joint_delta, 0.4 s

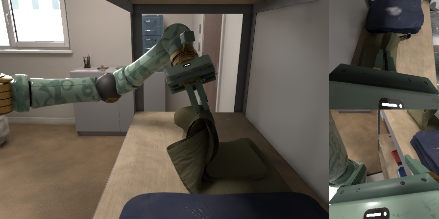R joints 31 74 10 144 -84 76 -61, 382 -179 971, 19 80 -57, 96 -3 28, 110. L joints 100 37 -48 76 -110 98 -87, 677 162 1033, 28 -70 -65, -94 -6 -34, 7. Torso joints 157. Camera 638 -344 1193, -8 95 -31, 100 8 0

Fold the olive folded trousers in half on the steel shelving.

R499500500500500500499500 L504495498489495493498498
